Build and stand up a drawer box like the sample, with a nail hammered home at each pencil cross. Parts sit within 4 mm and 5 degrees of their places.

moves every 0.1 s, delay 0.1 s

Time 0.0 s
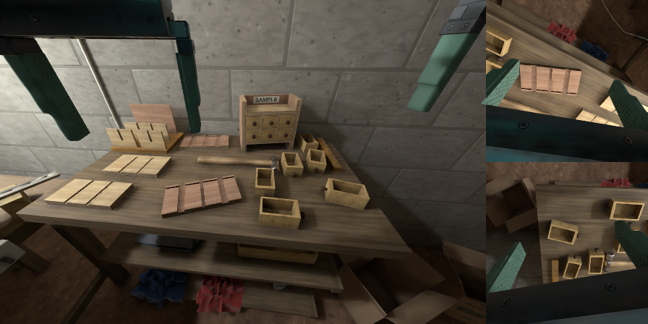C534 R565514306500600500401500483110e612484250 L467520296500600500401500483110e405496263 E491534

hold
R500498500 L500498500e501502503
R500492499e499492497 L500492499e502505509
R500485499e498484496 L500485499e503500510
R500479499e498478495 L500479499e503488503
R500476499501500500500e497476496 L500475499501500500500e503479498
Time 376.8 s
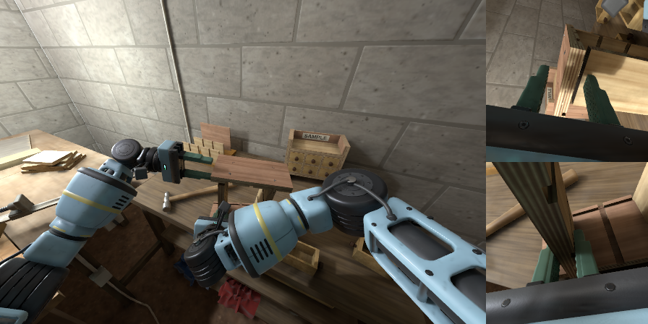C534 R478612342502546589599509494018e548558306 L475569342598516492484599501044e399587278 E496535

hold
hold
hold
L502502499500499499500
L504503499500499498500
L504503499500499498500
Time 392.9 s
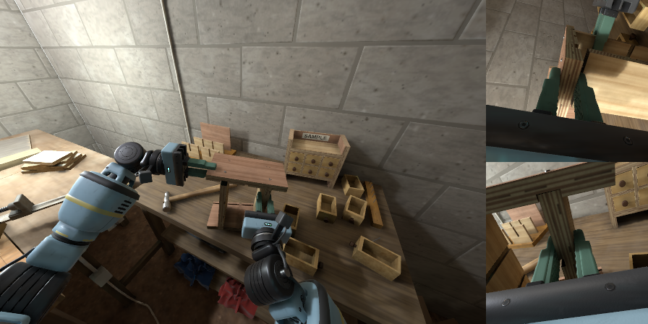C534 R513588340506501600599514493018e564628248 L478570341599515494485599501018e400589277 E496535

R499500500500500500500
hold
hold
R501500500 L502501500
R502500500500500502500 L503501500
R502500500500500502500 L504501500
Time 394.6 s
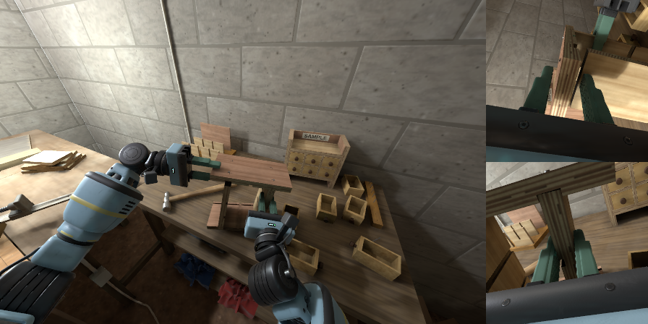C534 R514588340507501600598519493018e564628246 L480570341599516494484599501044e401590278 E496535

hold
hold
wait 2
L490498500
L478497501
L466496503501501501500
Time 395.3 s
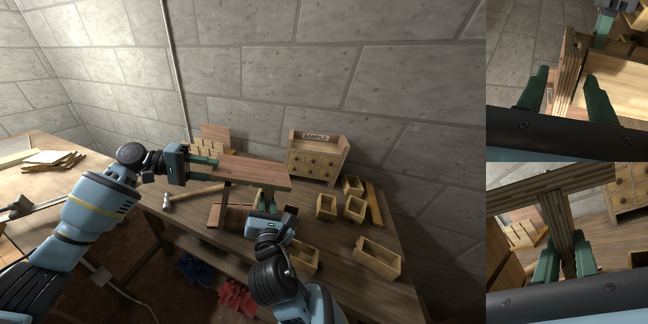C534 R514588340507501600598519493018e564628246 L476569341599515494485599501044e399589277 E496535

L462498504502502503500e484487499
L470504506505505507500
L483511507508508510500
L490515508510510512500
L491516508510510513500
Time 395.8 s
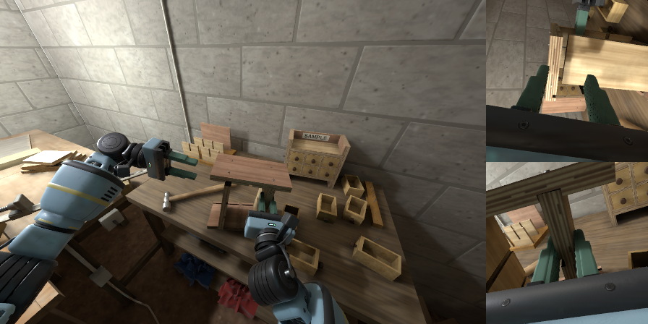C534 R514588340507501600598519493018e564628246 L462573344594530486472595514044e396580281 E496535

L490515509509510513500
L489515509509510513500
L489515509510509513500
L489515509510509513500
L489515509509510513500
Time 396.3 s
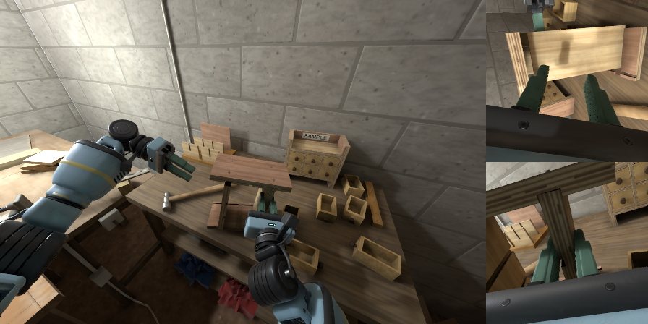C534 R514588340507501600598519493018e564628246 L456581349581554477456582536044e402569288 E496535

L489515509509510513500
L489516510510510513500
L488515510510509513500
L488515510509509513500
L488515510509510513500
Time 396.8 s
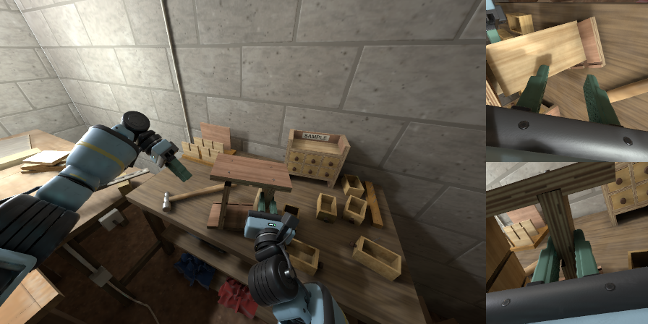C534 R514588340507501600598519493018e564628246 L449589354561575475447562558044e409559292 E496535

L488514511510510513500
L488514511510509513500
L487514511510509513500
L487513511509510513500
L488513512509510513500
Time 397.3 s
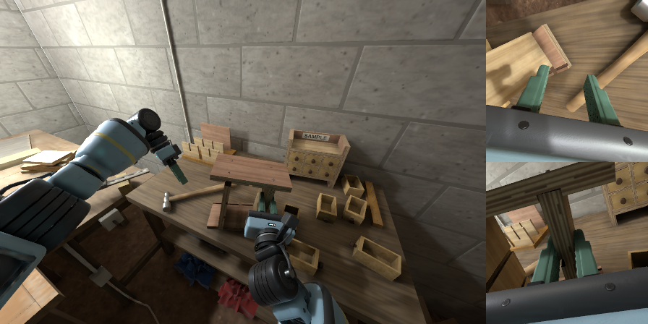C534 R514588340507501600598519493018e564628246 L442596360536591480448538577044e415554295 E496535

L488513512510510512500
L487513512510510512500
L487514512509509513500
L488513512510509513500
L489512511509509512500
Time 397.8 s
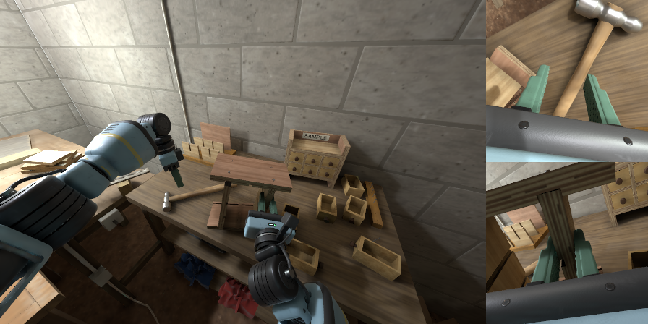C534 R514588340507501600598519493018e564628246 L436603366511599492458512590044e416555295 E496535

L490516509507508510500
L493519508506506507500
L496521505504503504500
L498519502
L499512500
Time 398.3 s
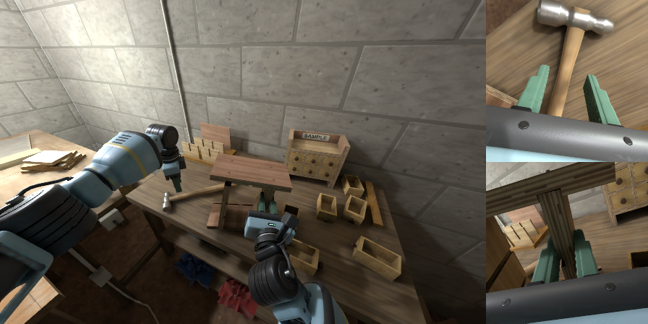C534 R514588340507501600598519493018e564628246 L432613370499600501466499594044e415559294 E496535

hold
hold
hold
L500507500500500500496
L499516500
L499521500499500499500
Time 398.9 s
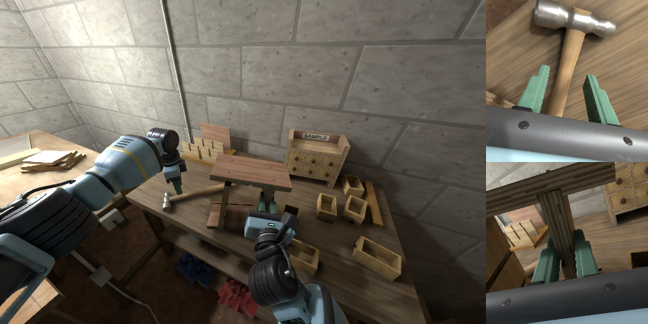C534 R514588340507501600598519493018e564628246 L432616369499600501466499594040e416561294 E496535

L499521501
L500518501
L500513500
L499507500
hold
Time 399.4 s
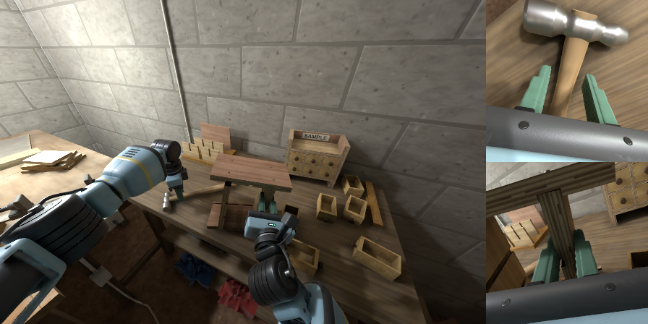C534 R514588340507501600598519493018e564628246 L432625369500600500466500594040e418565294 E496535

hold
hold
L500501500
L500502500
L500504500
L500505500
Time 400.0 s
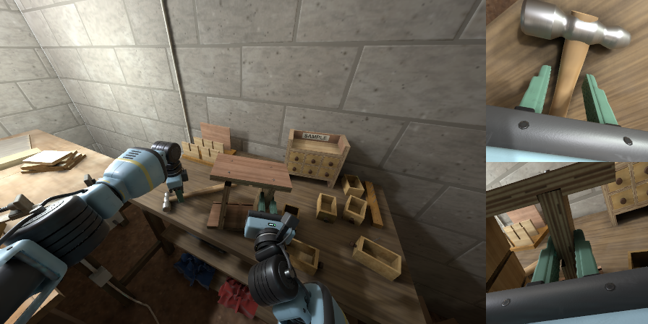C534 R514588340507501600598519493018e564628246 L431626370500600500466500594040e419565294 E496535

L500505500
L500504500
L500504500
L500504500
L500504500
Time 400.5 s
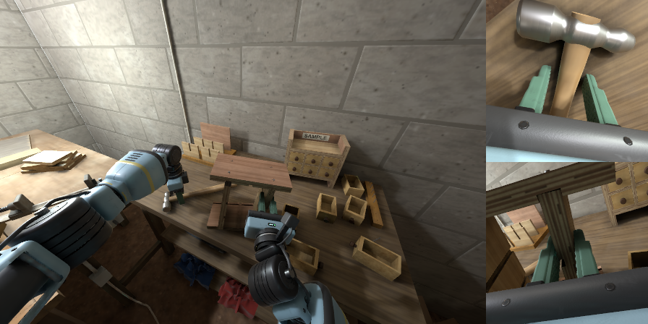C534 R514588340507501600598519493018e564628247 L431629370500600500466500594040e419566294 E496535

L500500500
hold
hold
hold
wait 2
L500500500500500500460
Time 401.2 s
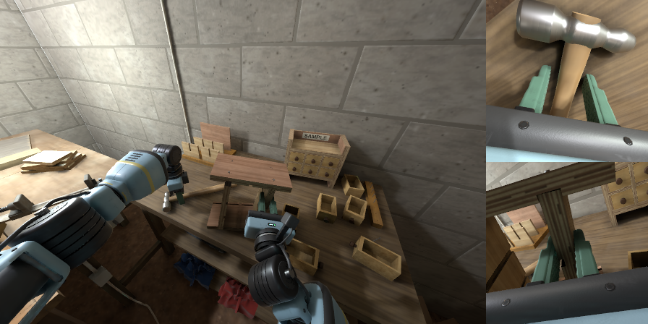C534 R514588340507501600598519493018e564628246 L431629370500600500466500594040e419566294 E496535

hold
hold
hold
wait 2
L500489500
L501477500500499500500
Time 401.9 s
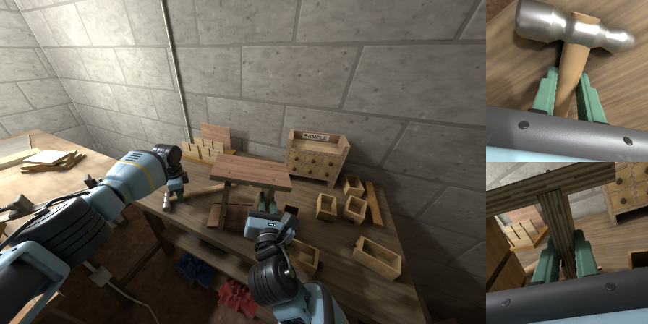C534 R514588340507501600598519493018e564628246 L431628369500600500466500594023e419566294 E496535

L503466500500496498500
L506465499499492495500
L509474499498488492500
L512486499497485491500
L513493499497484490500
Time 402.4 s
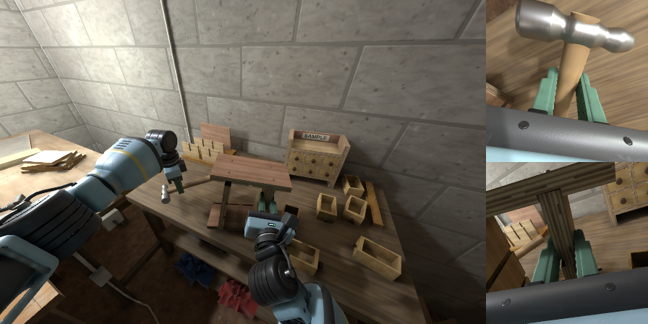C534 R514588340507501600598519493018e564628246 L435614369509600499453505588023e416561294 E496535

L513492499498484490500
L512491499498484491500
L512491499497485490500
L511490499496485490500
L510489498494485490500
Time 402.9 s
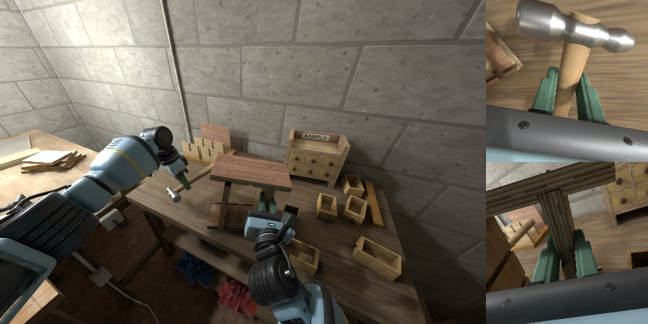C534 R514588340507501600598519493018e564628246 L441611369527596500431519569023e414563293 E496535

L511487498493485491500
L511486499493486491500
L510486499493486490500
L509486499492486490500
L509486498492486490500
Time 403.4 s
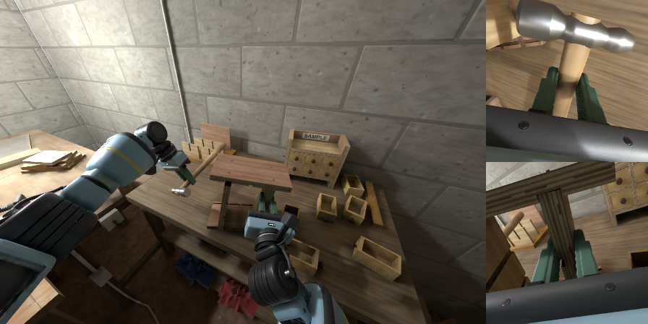C534 R514588340507501600598519493018e564628246 L447604369544590499420540544023e414562293 E496535

L510485499493486490500
L509486499492486490500e493501498
L509484499492487490500e494500498
L508483499491487491500e496500499
L507482499490488490500e498499498
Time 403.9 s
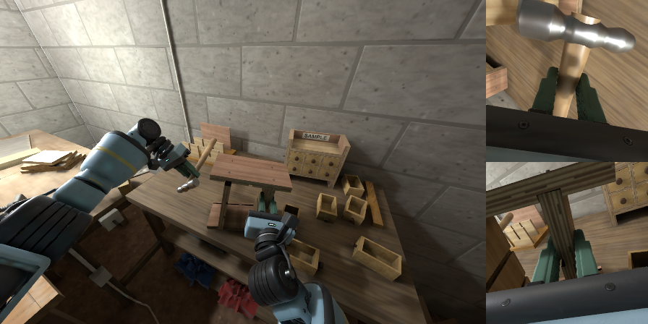C534 R514588340507501600598519493018e564628246 L452597368560580500421559515023e411563292 E496535

L506482498489488490500
L506483498490489491500
L504490499494493494500
hold
hold
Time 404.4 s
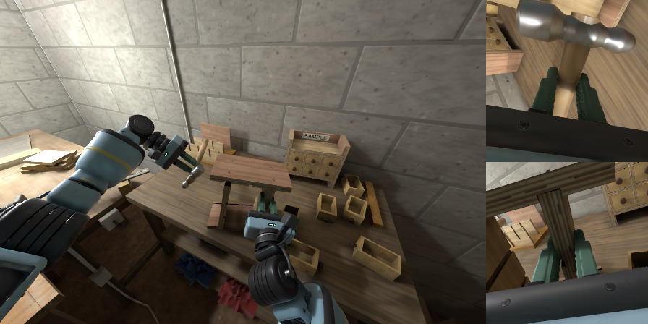C534 R514588340507501600598519493018e564628246 L455590368570571500429570491023e410564292 E496535

L502491499495496496500
L505484498490491491500
L506480498488489489500
L504480498488490490500
L504479498488490490500
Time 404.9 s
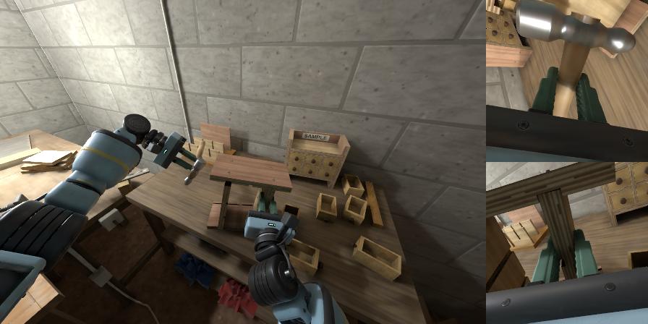C534 R514588340507501600598519493018e564628246 L457584367578562501440575472023e409565292 E496535

L504479498487490490500
L503480498487491490500
L503479498487491490500
L502479498487491490500
L501478498487492490500
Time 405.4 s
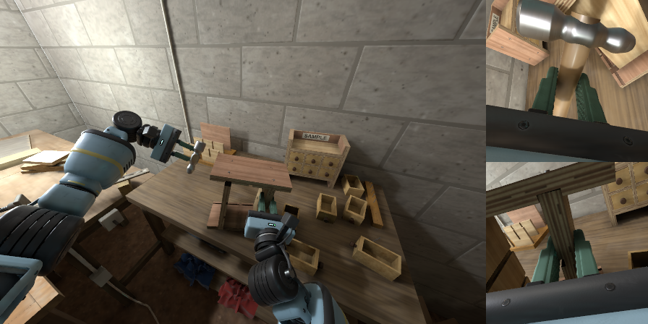C534 R514588340507501600598519493018e564628246 L459573366588548503462574444023e408567290 E496535

L500477497486494489500
L500477497485495489500
L499477497485495490500
L499477497485495490500
L498477496485496490500
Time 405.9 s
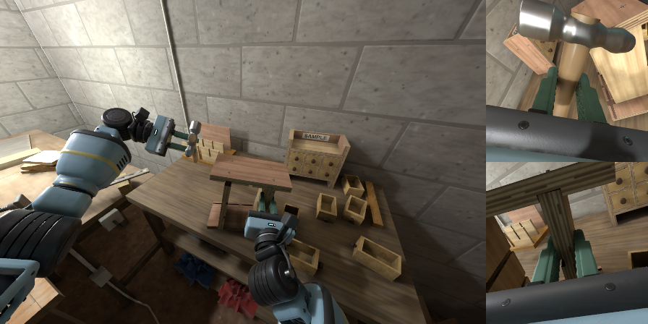C534 R514588340507501600598519493018e564628246 L459561365595531503483561422023e407567290 E496535

L497477496485496490500
L497476496485496490500e494501497
L496476496485497490500e494500498
L495476495485499490500e496499499
L494476495484500489500
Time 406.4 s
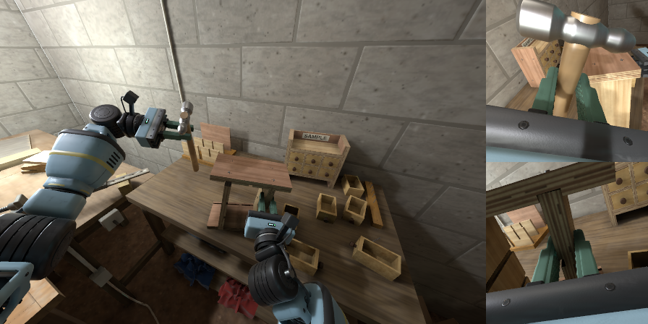C534 R514588340507501600598519493018e564628246 L458549363599514504498537407023e404567289 E496535

L494476495484500490500
L494477495485500491500
L494478495486500491500
L494481496488500492500
L496485497491500494500
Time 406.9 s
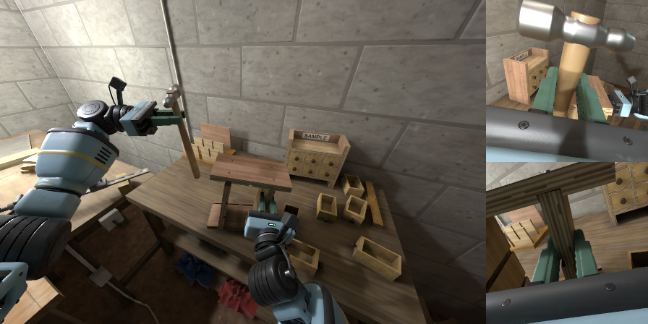C534 R514588340507501600598519493018e564628246 L455537361600497503503509400023e403568288 E496535

L497488498493500495500
L499494499496500497500
hold
hold
L500499500501500500508
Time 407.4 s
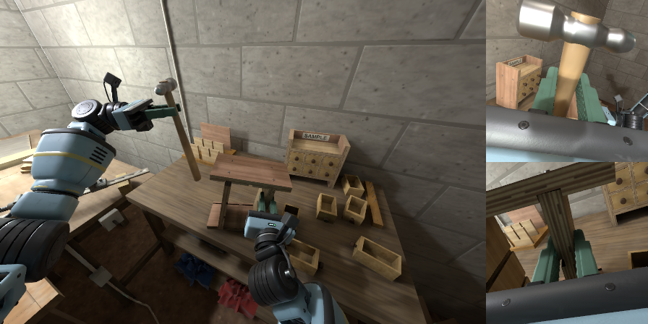C534 R514588340507501600598519493018e564628246 L454533360600492503503500400023e403568288 E496535

hold
hold
hold
L500499499500500499508
hold
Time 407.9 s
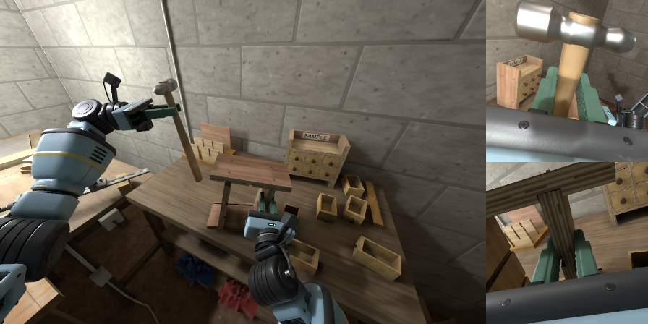C534 R514588340507501600598519493018e564628246 L454533360600491503503500400024e403568288 E496535

hold
hold
L500500500500500500510
L500499500500500500505
L500498500
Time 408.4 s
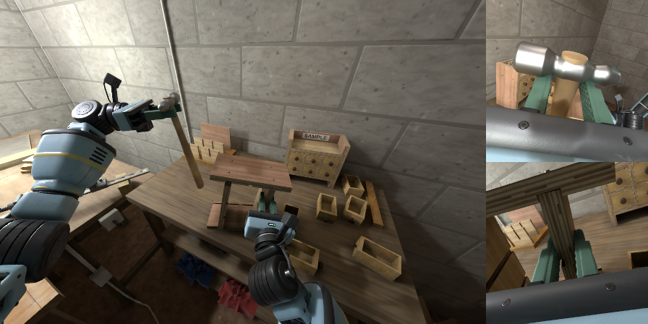C534 R514588340507501600598519493018e564628246 L453533360600491503503500400032e403569288 E496535

hold
hold
hold
L500500500500500503500
L500501500500500507500
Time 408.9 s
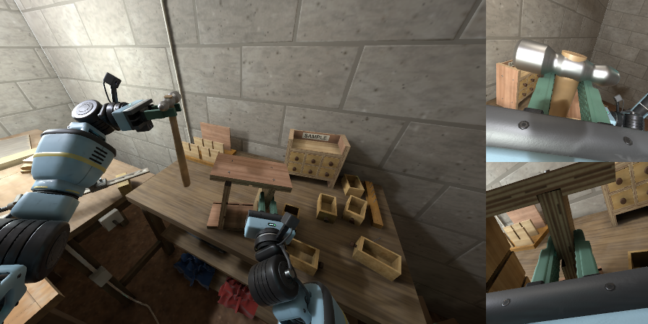C534 R514588340507501600598519493018e564628246 L454533360600493503503500400029e403568288 E496535

L499500500500500508500
hold
hold
hold
L500499500501500500471
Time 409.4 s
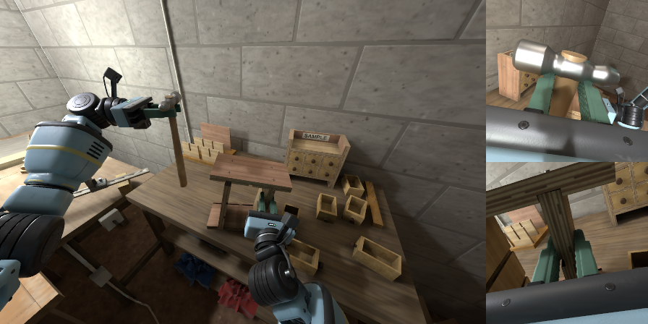C534 R514588340507501600598519493018e564628246 L453534360600500503503500400029e402565288 E496535

hold
hold
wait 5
L501498499
hold
hold
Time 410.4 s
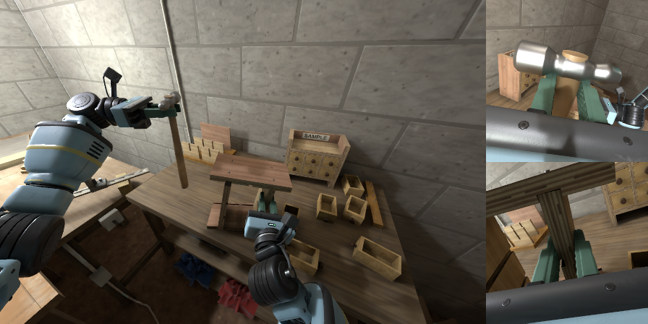C534 R514588340507501600598519493018e564628246 L454533360600500503503501400025e402565289 E496535

hold
L501499499503500500500
L503499499508501500500
L504498498513501500500
L505497497516501500500
L506497497517501500500
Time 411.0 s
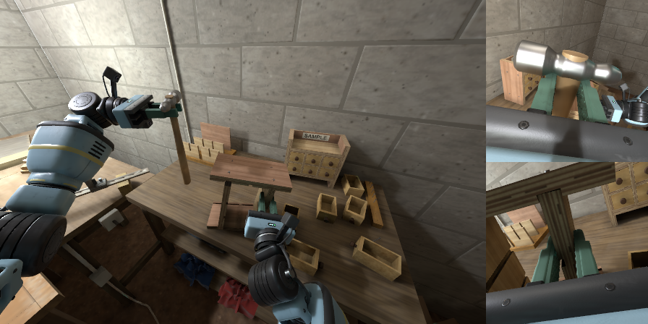C534 R514588340507501600598519493018e564628246 L455533360600500502502515401025e403566289 E496535

L507498497518502500500
L507497496519502501500
L506497496519502501500
L506497496518501500500
L506498497518501500500
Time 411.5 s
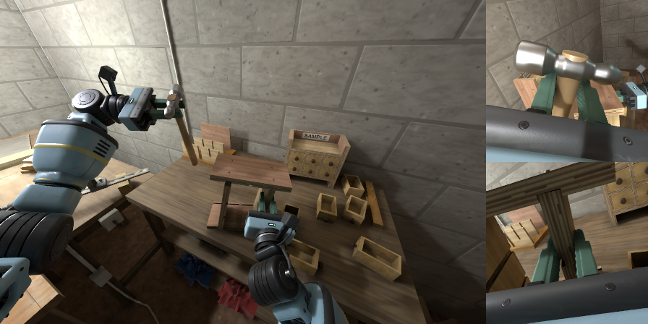C534 R514588340507501600598519493018e564628246 L458532358600502499498547412025e405566290 E496535

L506498497519502500500
L506497497519502500500
L506498497518501500500
L506498496518501500500
L507498496519502499500
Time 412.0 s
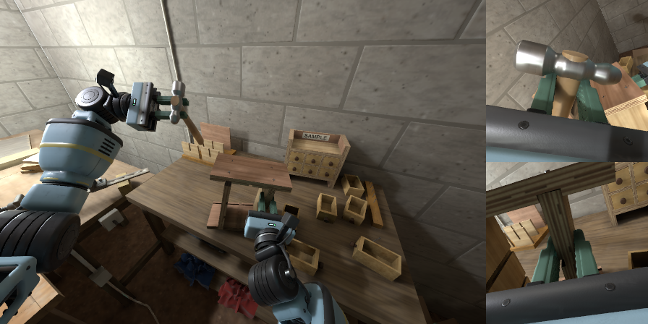C534 R514588340507501600598519493018e564628246 L461532356600503497496575434025e408566291 E496535

L507498496519502499500
L506499497518502499500e501499500
L505499496518502500500
L505499496519502500500
L506499496519502499500
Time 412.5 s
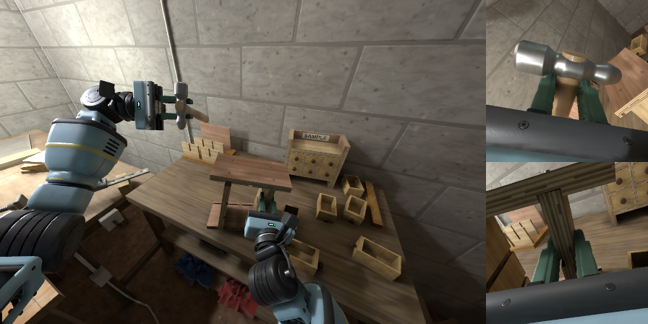C534 R514589340507501600598519493018e564628246 L465531354600504494494593464025e409567291 E496535

L507499496519502499500
L507499496518502499500
L506498496518502499500
L505499497519502499500
L506499496519503499500
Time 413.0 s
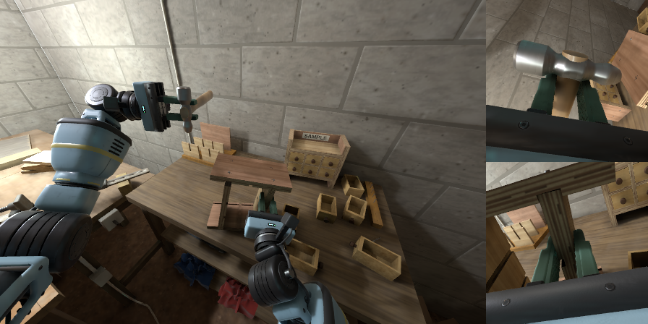C534 R514589340507501600598519493018e564628246 L468531352599505491495600503025e412568292 E496535

L506499496518503498500
L506499496518503498500
L506500496518502498500
L506499495519502498500
L506499496519502498500
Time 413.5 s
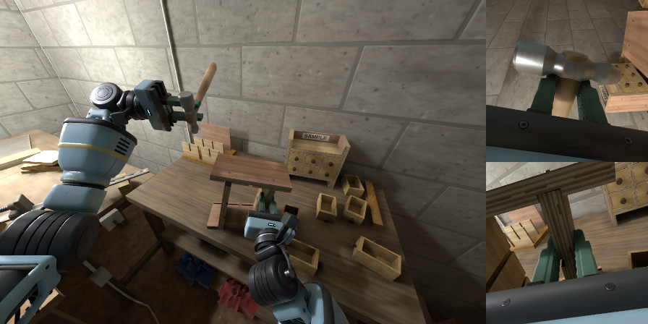C534 R514589340507501600598519493018e564628246 L472531350599506488498594533025e415569292 E496535

L506499496518503498500
L506499496518503498500
L506499496518503498500
L506500496518502498500
L506500495519502498500
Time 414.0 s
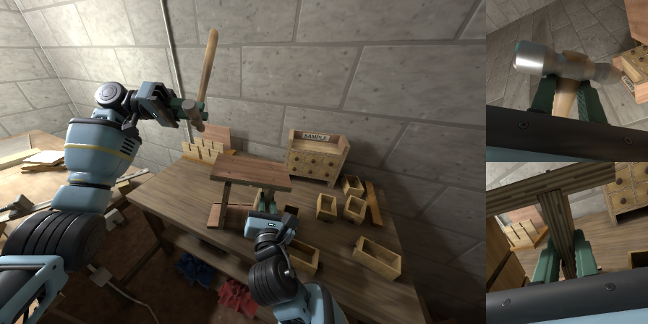C534 R514589340507501600598519493018e564628246 L475531348599508485504577564025e417569293 E496535

L505500496517503498500
L503499497510502498500
L501499499
L499500500500500500500
hold
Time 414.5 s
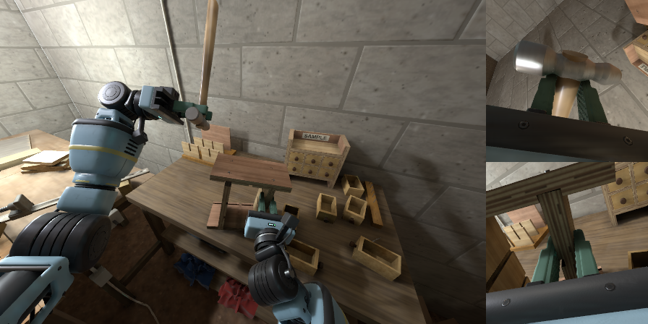C534 R514589340507501600598519493018e564628246 L477532347598508483508563578025e419570293 E496535

L500499500
L501499499502500500500
L503499498508501498500
L504500497515503497500
L505500496518503497500
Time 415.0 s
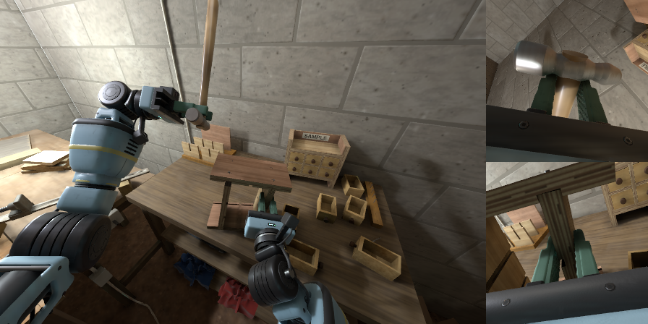C534 R514589340507501600598519493018e564628246 L477532347598508483510556582025e419570293 E496535

L506500495518503497500
L506501495518503497500
L506500495518503497500
L505500495518503497500
L505500496518503497500
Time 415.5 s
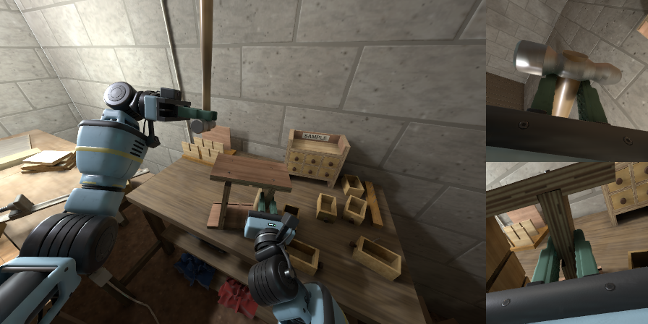C534 R514589340507501600598519493018e564628246 L480532344597510480517524596025e422571293 E496535

L506500496517503497500
L506500495517504496500
L505501495518504496500
L505501495518503496500
L505501495517503496500e501502500
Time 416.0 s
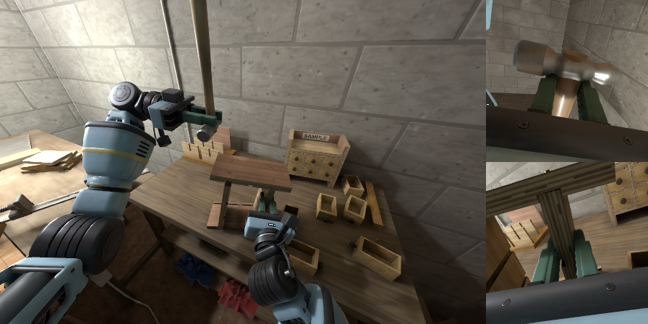C534 R514589340507501600598519493018e564628246 L483533342597511477524489596025e425573293 E496535

L505501496517504496500
L505501496517504496500
L506501495517504495500
L505501495517503495500
L505501495517503496500
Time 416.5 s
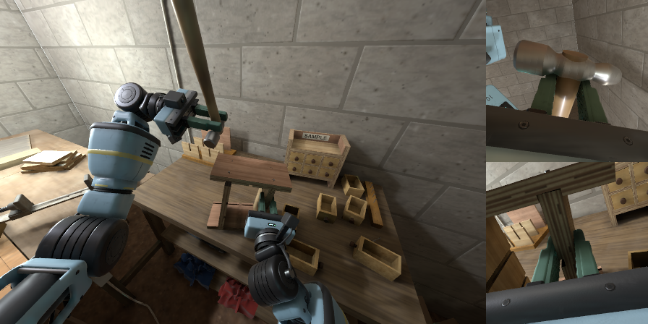C534 R514588340507501600598519493018e564628246 L486534339596512473529456585025e427574293 E496535

L505501495517504496500
L505502495517504496500
L505502496517504495500
L505501495517504495500
L504501495517504495500
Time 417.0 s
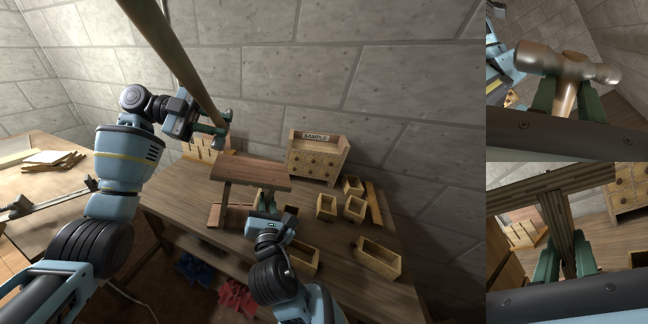C534 R514588340507501600598519493018e564628246 L489535337595513471529428563025e429575293 E496535

L504502495517504495500
L505502495517504494500
L505502495517504494500
L504502495517504495500
L504502495517504495500
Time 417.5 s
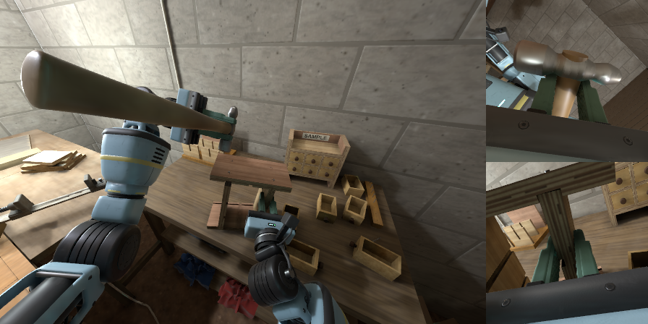C534 R514588340507501600598519493018e564628246 L492537334594514468525409533025e432576292 E496535

L504501495516504495500
L504502496515503495500e496502499
L502509496513503495500e490506497
L499517497510502497500e492511495
L498520499505501498500e496513495
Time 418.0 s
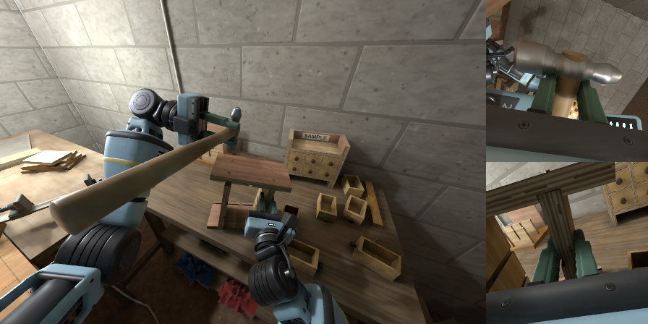C534 R514588340507501600598519493018e564628246 L493540332593515466518402504025e430580291 E496535

L498518500
L498512500
hold
hold
hold
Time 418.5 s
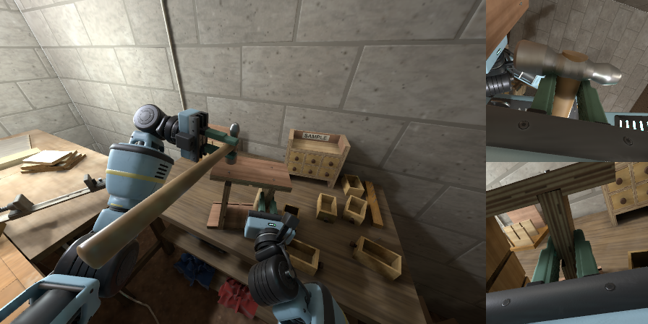C534 R514588340507501600598519493018e564628246 L492547332593515466516401501025e429583289 E496535

L502486501500500501500
L503482502501500501500
L498517502
L491553502
L495525501
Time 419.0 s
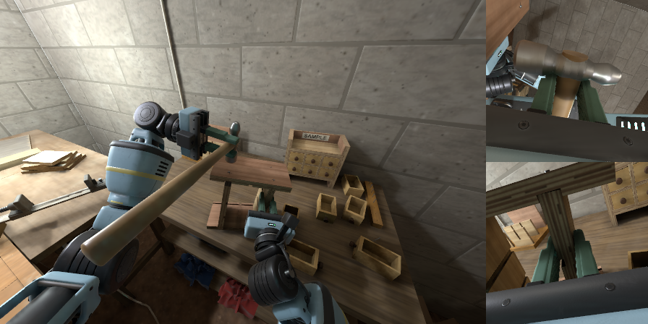C534 R514588340507501600598519493018e564628246 L491554332593516466517402500025e428586288 E496535

L503474499
L507468498
L503486499
hold
hold
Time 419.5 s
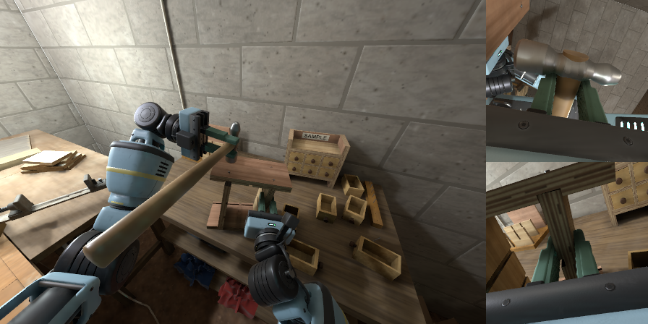C534 R514588340507501600598519493018e564628246 L493546332593516466518402500025e430582290 E496535

hold
hold
L506463499
L510441499
L500499499
L485586502
